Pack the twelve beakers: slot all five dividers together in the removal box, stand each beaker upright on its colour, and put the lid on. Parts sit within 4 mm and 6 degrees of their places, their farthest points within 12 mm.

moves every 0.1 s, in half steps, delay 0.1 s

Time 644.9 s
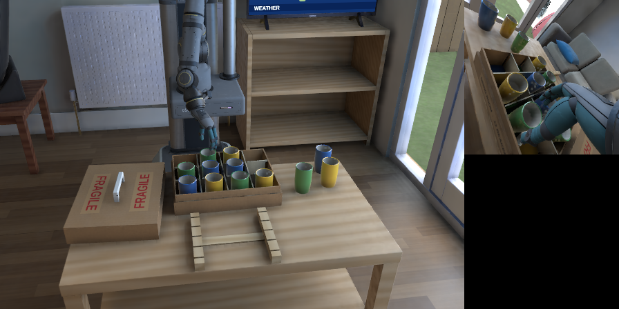C530 R481674566498600500557501418066t513500605i518578606m504578605e469562630

R638500493501484497500
R641500496502488499500
R642500498502488499500
R643500499499488498500
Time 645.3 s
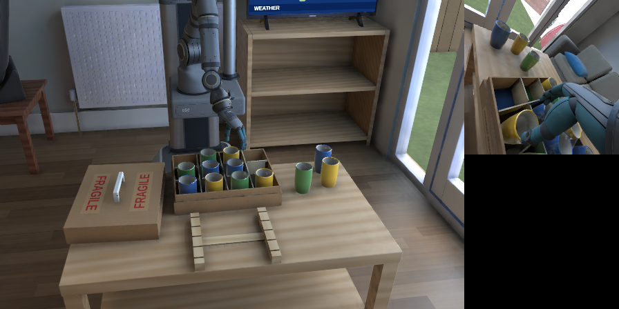C530 R504674565498600500565501424066t513500605i518578606m504578605e475563629

R644500501499488498500
R643500504499488498500
R642500506501490497500
R640498507501490497500e550530488
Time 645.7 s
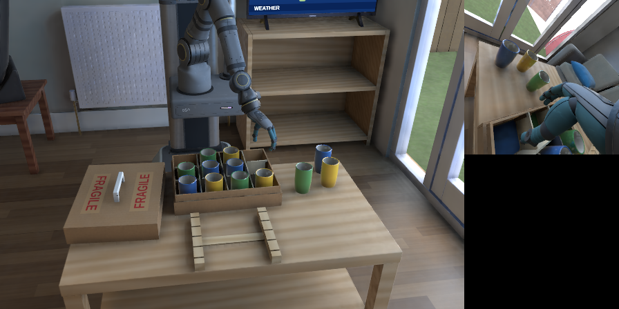C530 R528674566498600500570501429066t513500605i518578606m504578605e483567627

R641498509501490497500
R643498513499488498500
R643498517499488498500
R641500518499486498500
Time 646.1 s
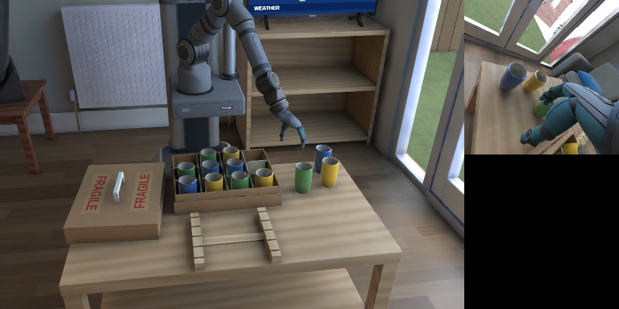C530 R552675568499600500575501434066t513500605i518578606m504578605e494573627

R636504516499486498500
R615512514500488500500
R586518510500490500500
R548514507
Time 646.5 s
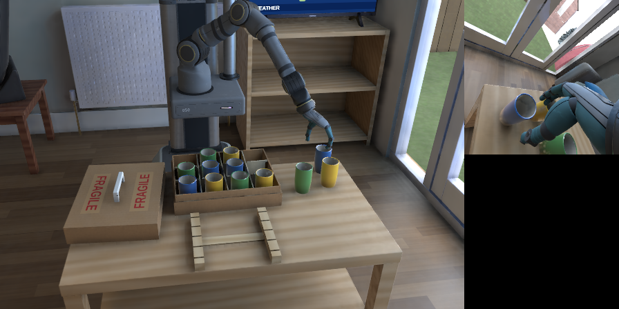C530 R574676570499600500580501440066t513500605i518578606m504578605e510583634

R521508503501498497500
hold
hold
hold
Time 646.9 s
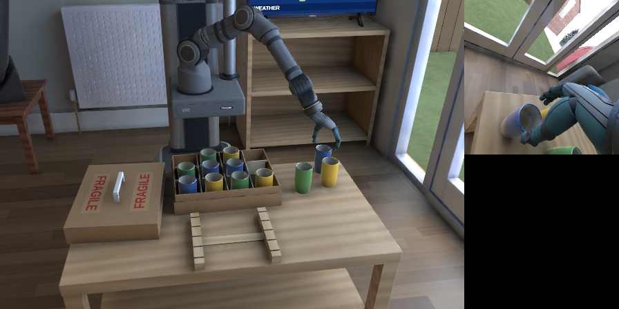C530 R578677571500600500581500441066t513500605i518578606m504578605e513587634

hold
hold
R498518501
R498536501t500502500i500499500m500498500
R498546501t500505500i500496500m500495500
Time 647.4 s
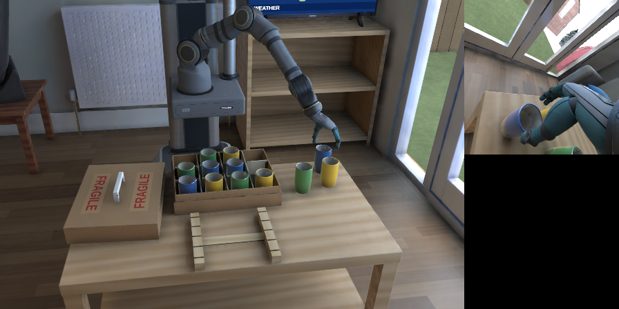C530 R578679571500600500581500441065t513500605i518578606m504578605e513587634

R497540499
R497526499t500504500i500496500m500495500
Rt500504500i500496500m500495500
Rt500504500m500495500
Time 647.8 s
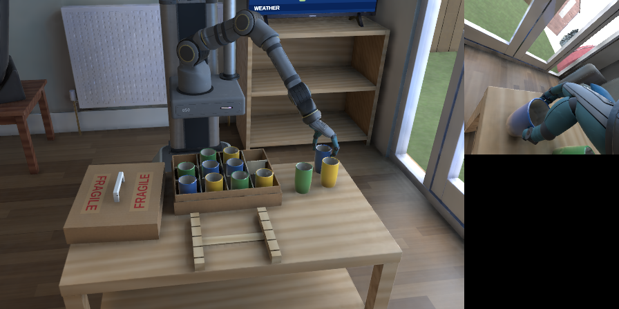C530 R578685571500600500581500441056t513505605i518574606m504572606e513590631

Rt500504500i500496500m500495500
Rt500504500i500496500m500495500
Rt500499500i500496500m500500499
Rt500501500i500500499m500499500
Rt500507500i500497500m500498500
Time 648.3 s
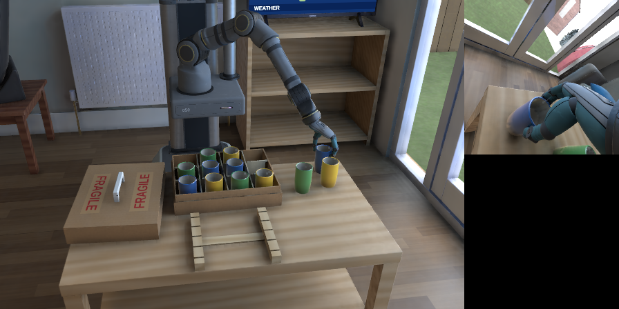C530 R578685571500600500581500441050t513507605i518570606m504568606e513591630

Rt500515499i500494499m500495499
R500498500t501518498i500490499m500493498
hold
Rt501517498i499489499m500492499
R500494500
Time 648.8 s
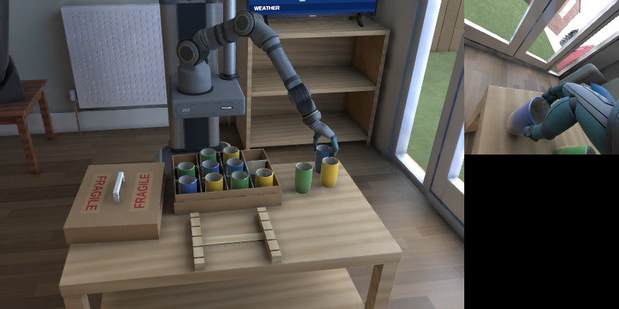C530 R578686571500600500581500441047t513509605i518569605m503568605e513591630

R499484498
R490470498
R477454498e487466518
R449442497
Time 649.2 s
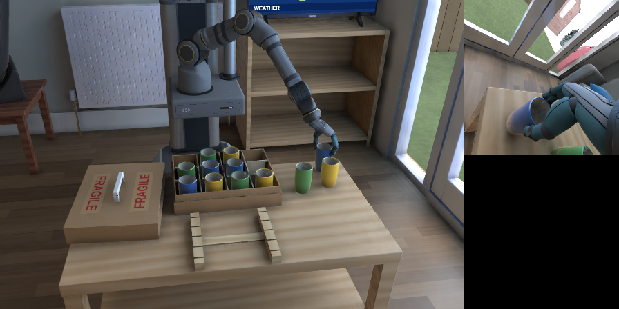C530 R578683571500600500581500441047t513509605i517569605m503568606e513590631

R422436497
R397438496
R384446496
R377452495
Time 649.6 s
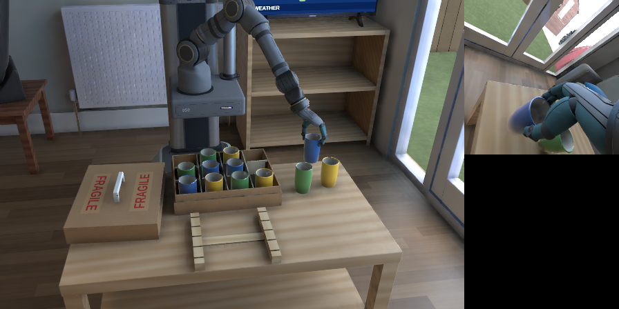C530 R565673571500600500581500441047t513509605i517569605m503568606e505579632

R374458494
R372462495
R372464495e425454516
R372466495e431460524
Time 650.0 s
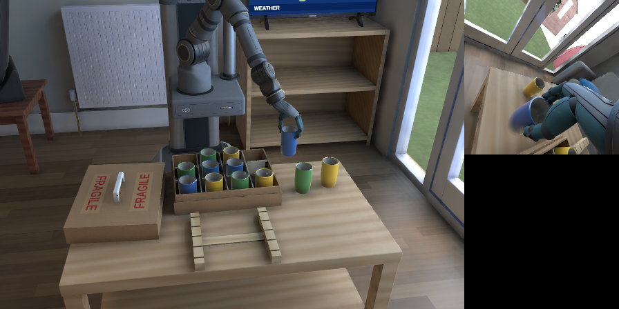C530 R544666569500600500581500441047t513509605i517569605m503568606e490568631

R374466494e438466527
R385470495500500500500e446472525
R407476498
R436484499t500518498i500490499m501492498
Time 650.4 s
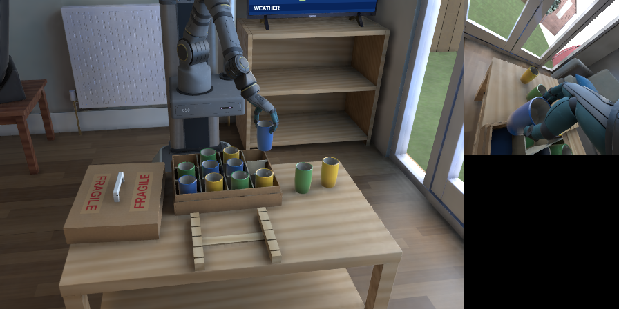C530 R524660569500600500581500441047t513509605i517569605m503568606e479562635

hold
hold
R497498499
hold
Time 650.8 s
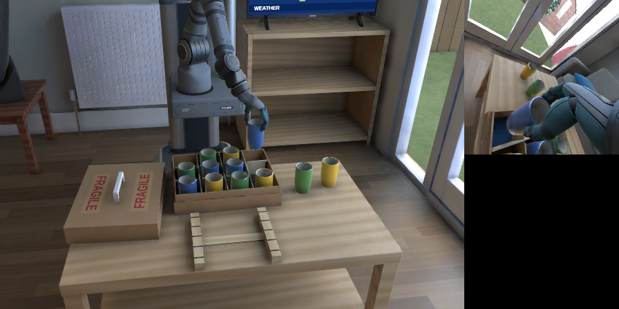C530 R518659568500600500581500441047t513509605i518568605m504568605e475560637

hold
R500518500
R499542498
R499576498
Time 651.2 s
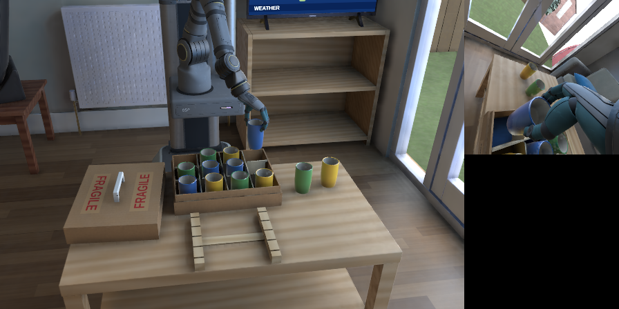C530 R518659568500600500581500441047t513509605i518568605m504568605e475560636

R496598497
R497604499501500502500
R497594499
R500570500
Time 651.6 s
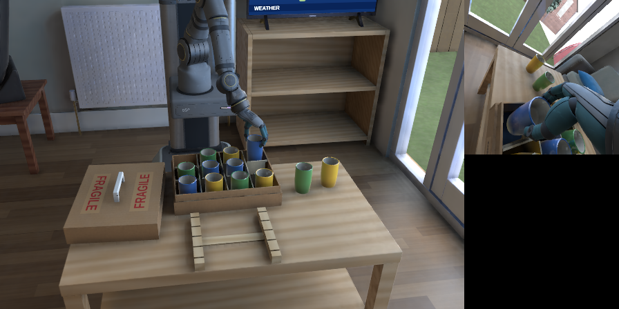C530 R518674568500600500581500441047t513509605i518568605m504568605e480565627

R499548498t500513499i499493500m500494499
R500528500t500505500i500497500m500498500
Rt500499500i500501500m500501500
R500504500t500499500i500501500m500501500
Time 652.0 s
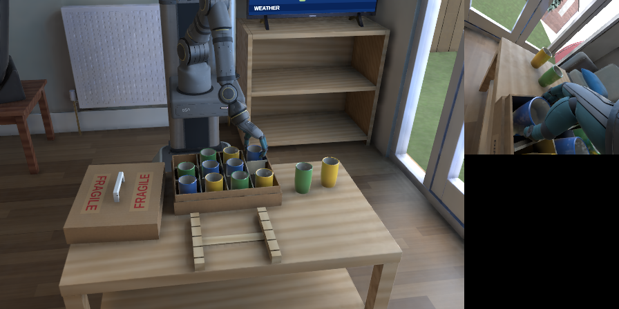C530 R518684568499600500581501441048t513508605i518569605m503568606e484571621

Rt500499500i500502500m500502500
Rt500498500i500503500m500503500
Rt500495500i500506500m500507500
Rt500493500i500507500m500509500
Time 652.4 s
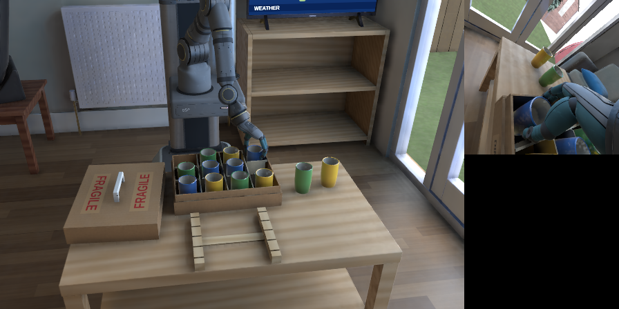C530 R518685568499600500581501441053t513505605i518572605m503571606e484571621

Rt500495500
Rt500498500i500503500m500503500
hold
R500494500
R500476500
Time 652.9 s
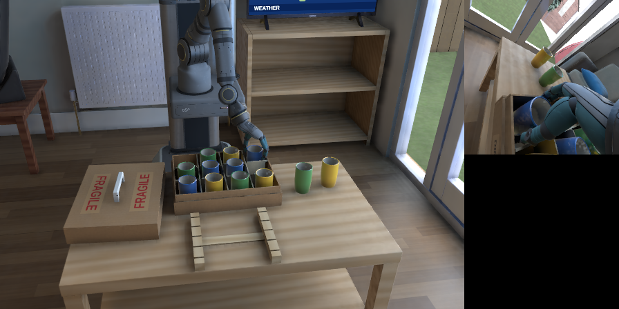C530 R518685568499600500581501441065t513500605i518578605m503578606e484571621

R503454496
R514426488
R532416475
R559426457
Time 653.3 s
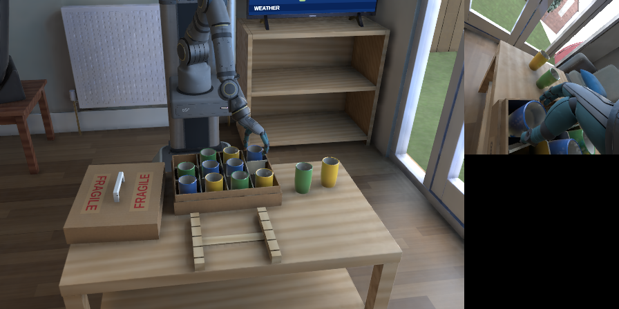C530 R519679568499600500581501441065t513500605i518578605m503578606e482568624

R581450439
R596474429
R603488425e572554475
R605496424499500498500e578566472
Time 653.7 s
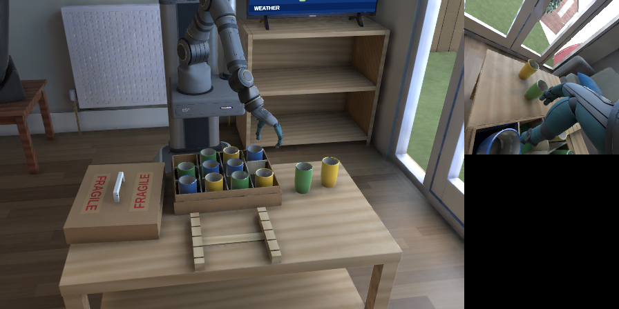C530 R531669559499600500581501441065t513500605i518578605m503578606e485569625

R605504424
R602520426
R588534435
R561548456
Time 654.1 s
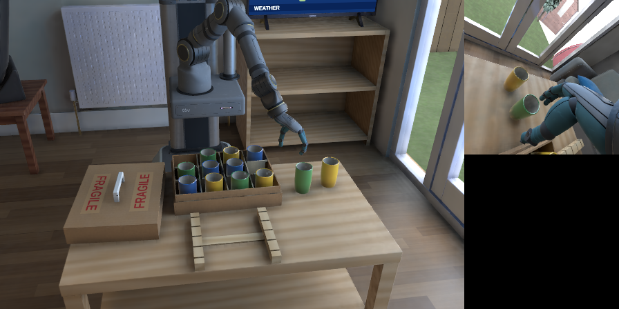C530 R549669547499600501581501441065t513500605i518578605m503578606e498581620

R533548477
R512534489
R503516496
hold
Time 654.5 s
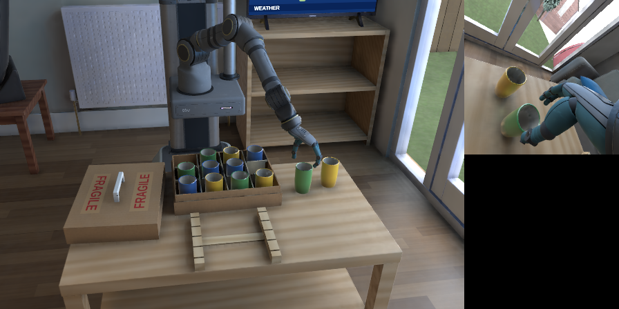C530 R557677541499600500581501441065t513500605i518578605m503578606e503592615

hold
hold
R500518500
R500536500t500501500i500498500m500498500
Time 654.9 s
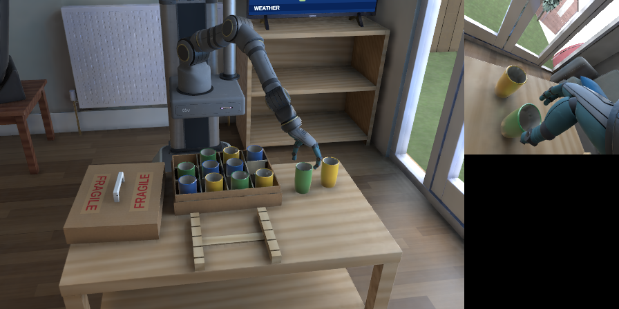C530 R557677541500600500581500441065t513500605i518578605m503578606e503592615

R498548501t500504500i500496500m500495500
R498542501i500496500
R498528501t500504500i500496500m500495500
Rt500504500i500496500m500495500
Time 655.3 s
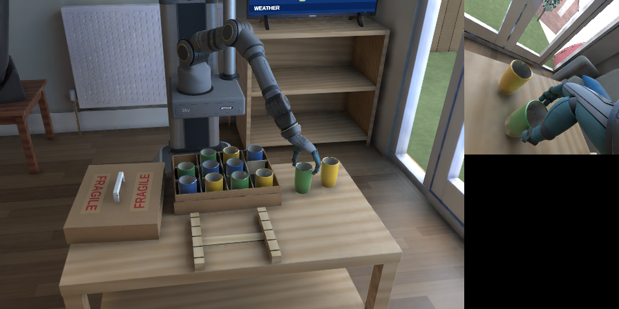C530 R557684541500600500581500441059t513503605i518575605m503574606e503595613

Ri500496500m500495500
Rt500504500i500495500m500495500
Rt500504500i500495500m500494500
Rt500499500i500495500m500499500
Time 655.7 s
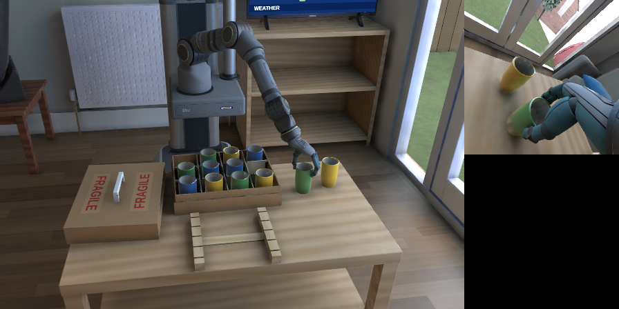C530 R557685541500600500581500441052t513506605i518571605m503569606e503596612

Rt500502500i500499500m500499499
Rt500509500i500496500m500497499
Rt501517499i499493499m500495499
Rt501518498i499490499m500494499
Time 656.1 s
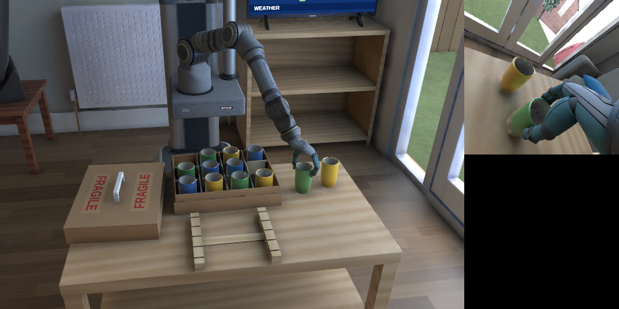C530 R557685541500600500581500441049t513506605i518568606m503568605e503596613

Rt501517498i499489499m500493499
hold
Ri500489498
Rt500517498
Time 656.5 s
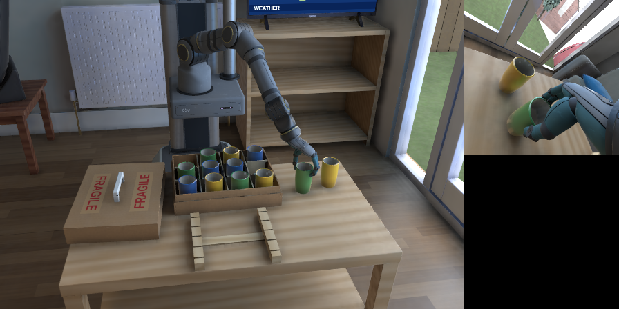C530 R557685541500600500581500441047t513508605i517568606m503567605e503596612

R498496501
hold
hold
hold
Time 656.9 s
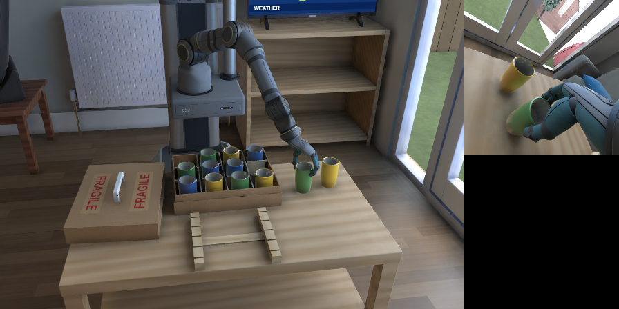C530 R557685541500600500581500441047t513508605i518567605m503567605e503596613

R498488501
R498474501
R496448500
R487424502
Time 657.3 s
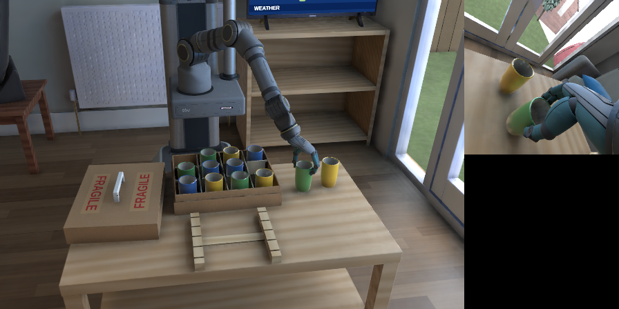C530 R557684541500600500581500441047t513508605i518567605m503567605e503595613

R462406508e480432532
R434402516e465416538
R404412522e449410537
R386430526
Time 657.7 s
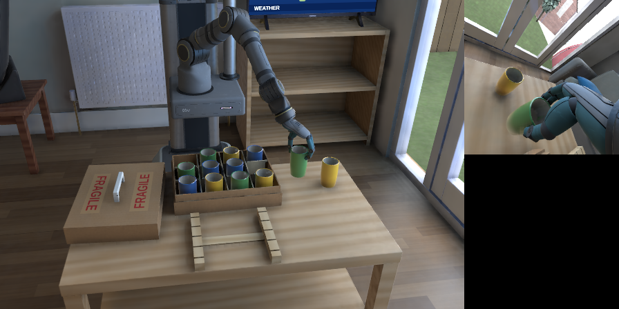C530 R550669543500600500581500441047t513508605i518567605m503567605e500585617

R373448528
R373462528
R390474526
R414484521
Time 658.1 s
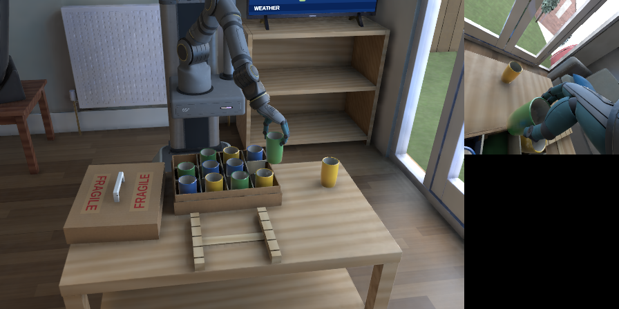C530 R533660547500600500581500441047t513508605i518567605m503567605e489572623

R447492511
R473496505
hold
hold
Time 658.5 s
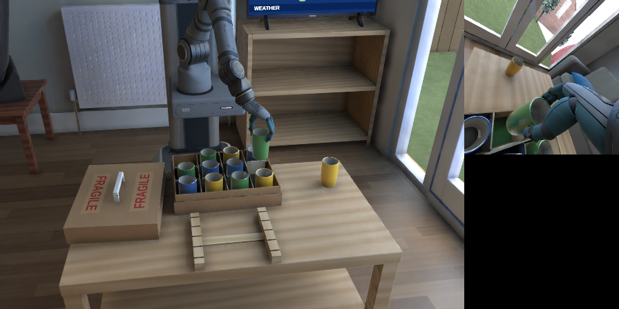C530 R522658549500600500581500441047t513508605i518567605m503567605e483568625

hold
hold
R500518500
R500542500498500501500
R500576500
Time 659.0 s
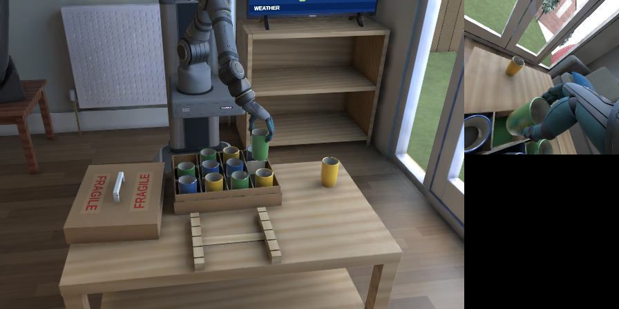C530 R521659549500600500581500441047t513508605i518567605m503567605e483568625

R499600498496500502500e513540455
R499606498
R499596498497500504500
R499572498
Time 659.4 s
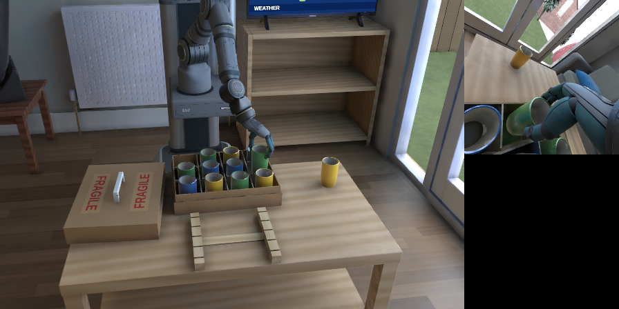C530 R522676549499600499581500441047t513508605i518567605m503567605e485573618

R500550500t500513499i500492499m501495499
R500528500t500504500i500497500m500498500
Rt500499500i500501500m500501500
Rt500499500
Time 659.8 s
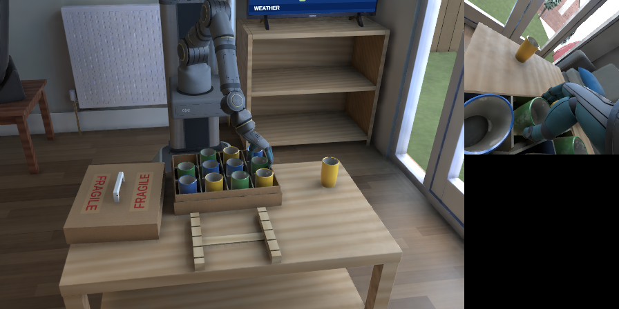C530 R522684549498600498581501441048t513507605i518568605m503567606e485579613

Rt500499500i500502500m500502500
Rt500498500i500503500m500503500
Rt500495500i500507500m500507500
R500500500t500493500i500508500m500509500
Rt500496500
hold
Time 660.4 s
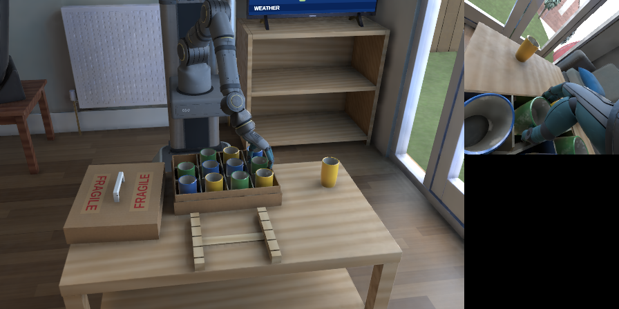C530 R522685549498600498581501441061t513502605i518575605m503574606e485579613

R500496500
R498480501
R500458500
R513430500500502500500
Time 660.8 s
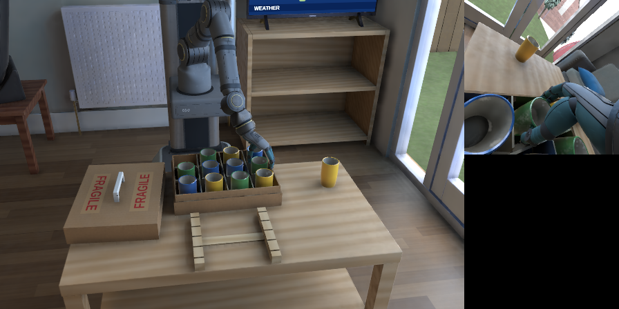C530 R522684549498600498581501441065t513500605i518578605m503578606e485578613

R536414500500504500500
R570422501501506497500
R598444500501508497500
R619470500501508497500
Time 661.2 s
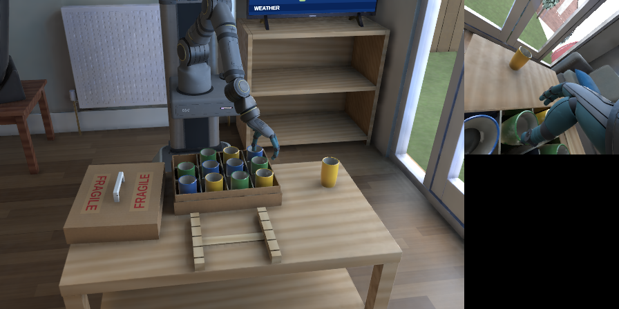C530 R527672549498600498580500440065t513500605i518578605m503578606e487573620

R628486500502508499500
R631494501502508499500e582546521
R631498501501508497500e582556521
R631500501501508497500
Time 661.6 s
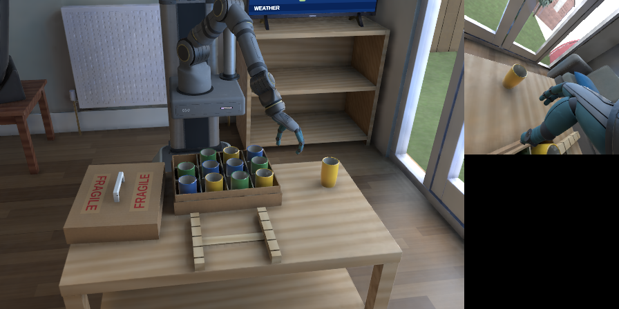C530 R547668549498600499577501436065t513500605i518578605m503578606e498578623

R628504500
R623516500501508497500
R614530500499508498500
R583544500
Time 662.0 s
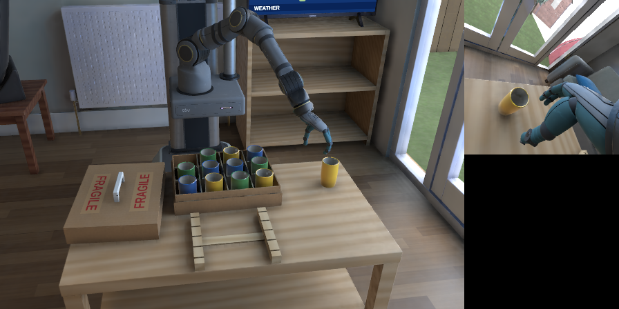C530 R569669549499600500575501433065t513500605i518578605m503578606e510590626

R547548501499504498500
R516536501
hold
R499504498
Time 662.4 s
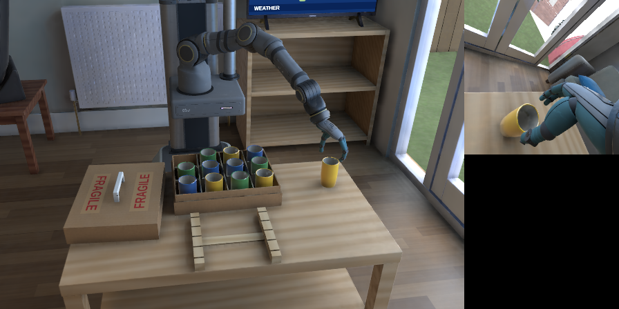C530 R580676550499600500573500431065t513500605i518578605m503578606e516602625

hold
hold
hold
R500518500
R500536500t500502500i500496500m500498500
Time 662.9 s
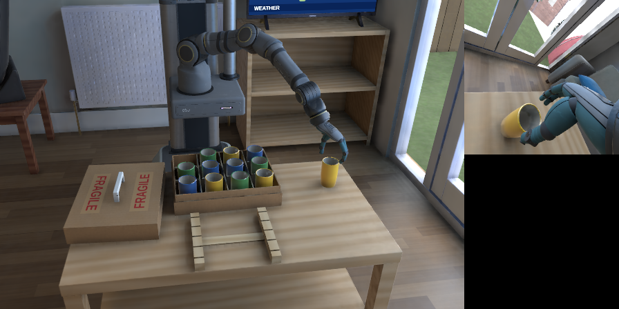C530 R580677550500600500572500431065t513500605i518578605m503578606e516602625

R500548500t500504500i500494500m500495500
R497542499t500504500
R497526499t500504500i500494500m500495500
Rt500504500i500494500m500495500
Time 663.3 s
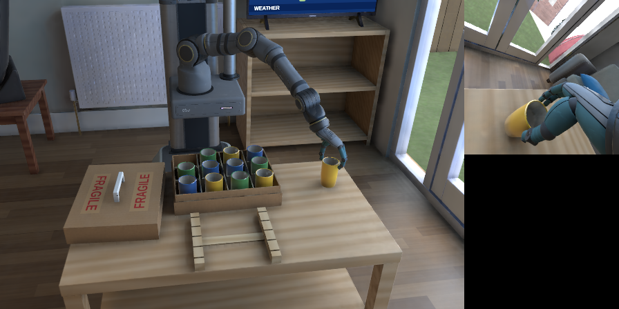C530 R580684550500600500572500431058t513503605i518573605m503574606e516606624

Rt500504500i500495500m500495500
R500500500t500504500i500495500m500495500
Rt500499500i499500500m500495500
Rm500495500
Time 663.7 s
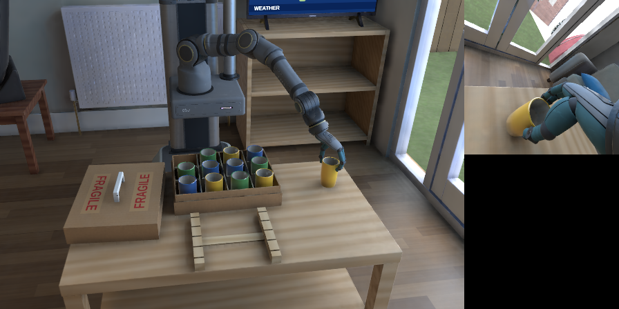C530 R580685550500600500572500431050t513506605i518568605m503569606e516606623

Rt500501500i500499500m500499500
Rt500508500i500495500m500499499
Rt501515499i500491499m501497499
Rt501519499i500489499m501495499
hold
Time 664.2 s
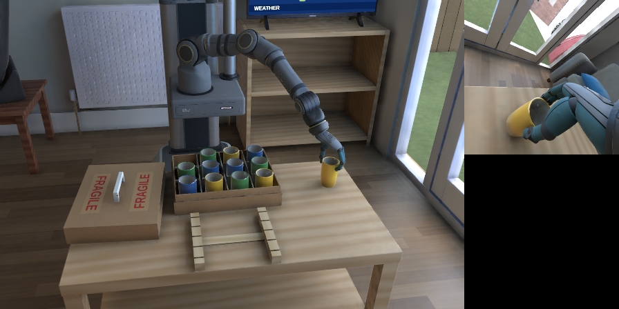C530 R580685550500600500572500431047t513507605i518567605m504566605e516607623

Rt501518498i499488498m500493498
R499492498
R500482500
R500458500500502500500
R498430501500508500500
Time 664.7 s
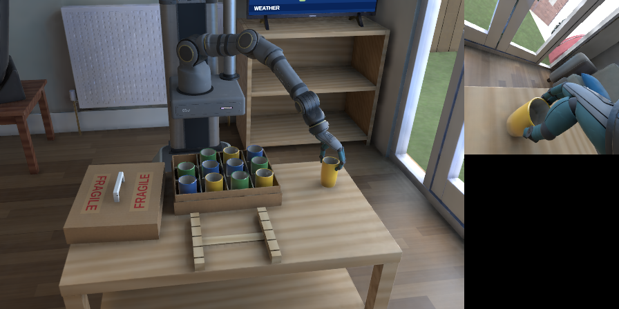C530 R580685550500600500572500431046t513507605i517566605m503566605e516606623

R487404500500516500500e506452538
R465388502500528500500
R442392505500536500500
R420412507500540500500
